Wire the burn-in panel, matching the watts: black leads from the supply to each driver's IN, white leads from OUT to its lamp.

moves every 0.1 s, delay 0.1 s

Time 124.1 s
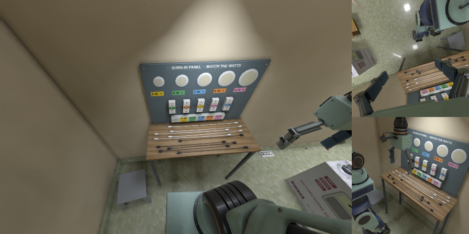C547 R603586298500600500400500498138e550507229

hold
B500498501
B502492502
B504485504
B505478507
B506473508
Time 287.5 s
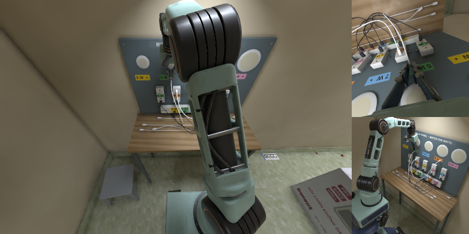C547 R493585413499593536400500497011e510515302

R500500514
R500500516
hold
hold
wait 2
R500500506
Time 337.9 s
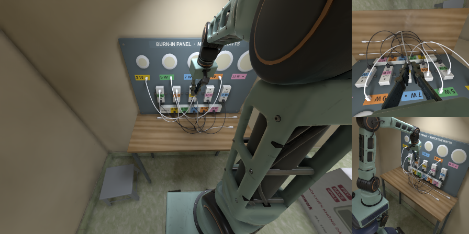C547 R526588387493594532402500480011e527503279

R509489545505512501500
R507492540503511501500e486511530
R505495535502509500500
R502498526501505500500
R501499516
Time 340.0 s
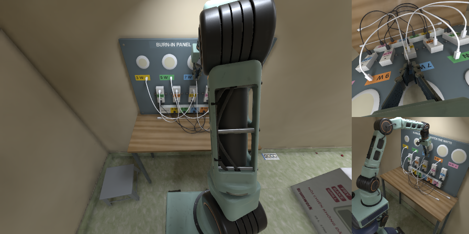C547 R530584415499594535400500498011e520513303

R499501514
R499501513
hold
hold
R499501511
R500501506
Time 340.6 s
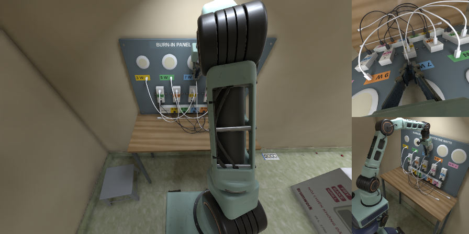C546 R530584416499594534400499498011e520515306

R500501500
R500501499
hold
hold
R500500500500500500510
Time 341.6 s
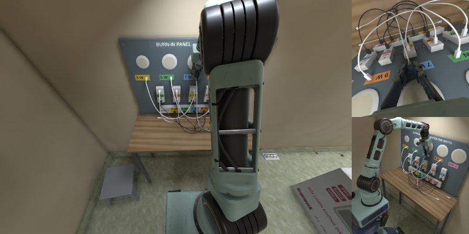C547 R530585415499593537400500498021e521513302

R503481488500502500500
R508480482499505500500
R515486476498509500500
R521496472497514501500
R524502469496516501500
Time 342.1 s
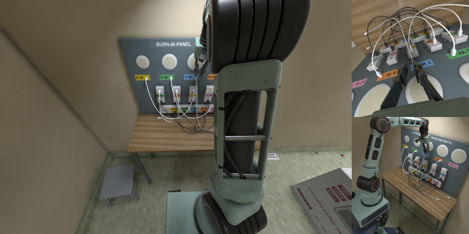C547 R534577407501593536400500505021e522509294

R526505468496517501500
R526506468496517501500
R527509469496517500500
R526512471497516500500
R526516473498515500500
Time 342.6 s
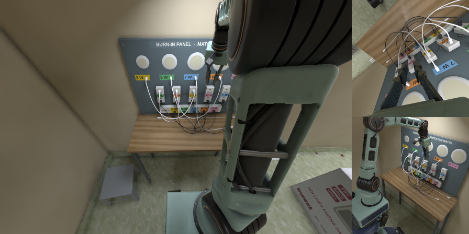C547 R548580389510595528407499537021e526505283

R526520474498514500500
R526524475498514500500
R526528477499512500500
R527532478500512499500
R527536481500511499500
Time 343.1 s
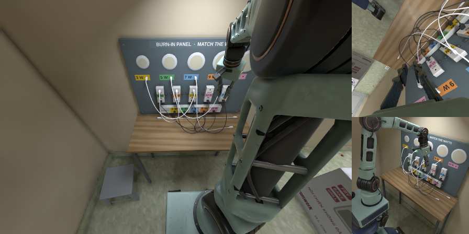C547 R563592375516596523420499560021e529503277

R526537484500511499500
R526537487500512499500
R526537490501513499500e491507522
R525536496501513498500e490510528
R525535500501514498500e491513533
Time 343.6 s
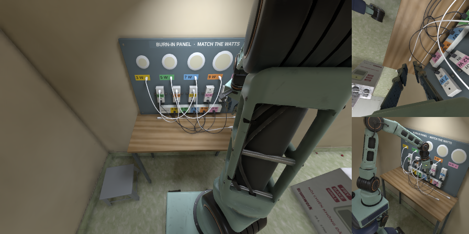C547 R577612367522596519436500577021e528504284

R525534503501515498500e493516538
R525534507501515497500
R524534511501516497500
R524533514501517498500
R523532515501517498500
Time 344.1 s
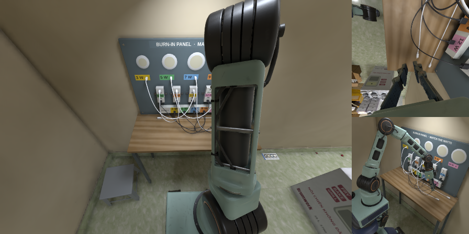C547 R591632370531594512461501592021e524515305

R522533517501516497500
R515531519502513498500
R508529521502510499500
R503524520501506499500
R498517517500503499500
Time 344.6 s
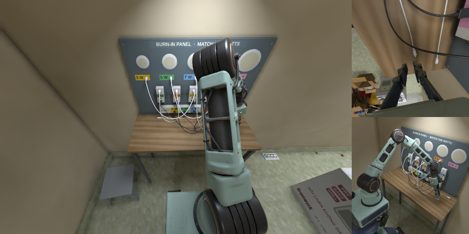C547 R601649380536593504488500599021e524533327

R497510512
R498504505501500500500
hold
hold
hold
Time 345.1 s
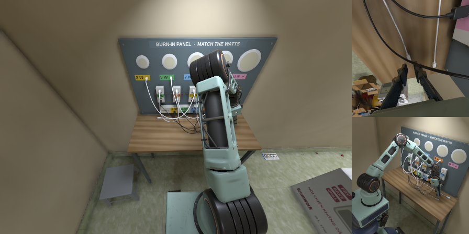C547 R601654385537593503491500600021e524539331

R505502500500500500496
R511505500500500500489
R516508500500501500500
R519509500500501500486
R520510500
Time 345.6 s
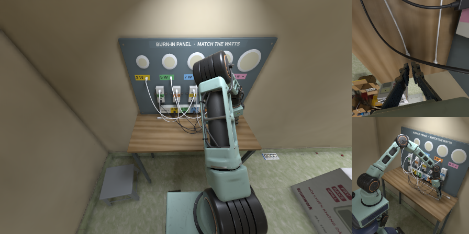C547 R605656385537593503491500600010e527541333

R518511500
R511512500
R506512500
R502510500
R501507500500500500524
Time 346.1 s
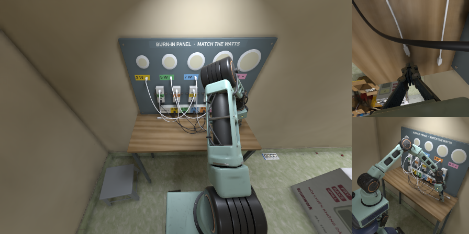C547 R612663385537593503492500600000e533546336

R500503501
R499501503
R495501502
R491500500
R487499499
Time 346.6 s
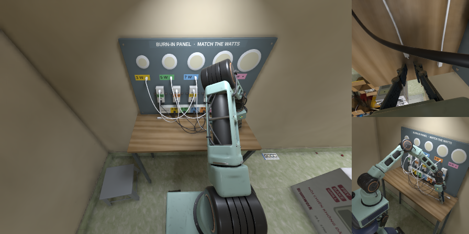C547 R611665385537593503492500600024e532547336

R483500499
R481500498
R482500498
R486500499
R490500500
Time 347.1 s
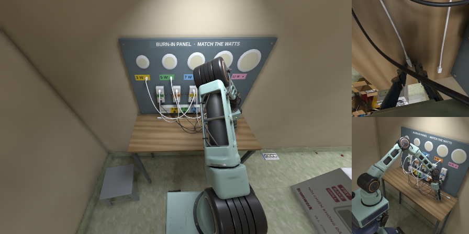C547 R603665385537593503491500600024e527545335

R495500499
hold
R500500500
R500500501500500500476
R500500500
